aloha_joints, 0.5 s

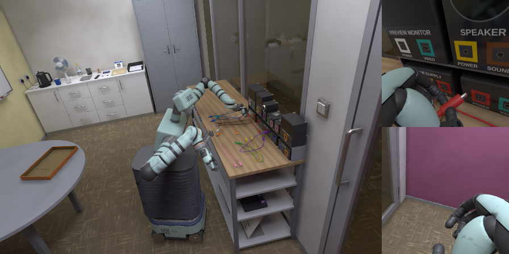R joints 137 129 -82 131 -153 128 -111, 426 -479 243, 52 6 -85, 10 -99 0, 15, tips 14 20 90, 14 59 92, 6 36 62. L joints 143 80 -125 118 -144 85 -53, 619 301 103, 49 -19 -85, -35 -94 0, 0, tips 18 -29 89, 16 -46 91, 6 -37 53. Torso joints 95. Base. Camera 529 -1403 1013, -19 85 -49, 98 14 -13
[2.499, 1.398, -2.187, 2.056, -2.511, 1.479, -0.924, 0.00, 0.018, -0.029, 0.089, 0.016, -0.046, 0.091, 0.006, -0.037, 0.053, 2.392, 2.244, -1.426, 2.282, -2.669, 2.243, -1.931, 0.19, 0.014, 0.020, 0.090, 0.014, 0.059, 0.092, 0.006, 0.036, 0.062, 0.095, 0.000, 0.000, 0.000]

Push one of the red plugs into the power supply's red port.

[2.449, 1.300, -2.243, 1.855, -2.430, 1.782, -0.799, 0.00, 0.019, -0.050, 0.076, 0.021, -0.027, 0.077, 0.006, -0.037, 0.053, 2.393, 2.243, -1.427, 2.282, -2.669, 2.242, -1.930, 0.19, 0.014, 0.019, 0.090, 0.014, 0.060, 0.092, 0.006, 0.036, 0.062, 0.096, 0.000, 0.000, -0.001]
